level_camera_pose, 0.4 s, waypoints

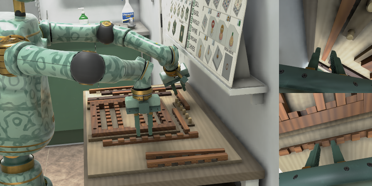R -14 557 1452, 0 100 0, 99 0 12, 29. L 141 546 1898, 24 82 52, -93 34 -11, 27. Base. Camera 606, -2 28 96, 100 5 0
R496639613500600500599500512029 L535637724524582552407534489027 B500500500

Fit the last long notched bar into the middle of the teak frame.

R497643613501600500599499512000
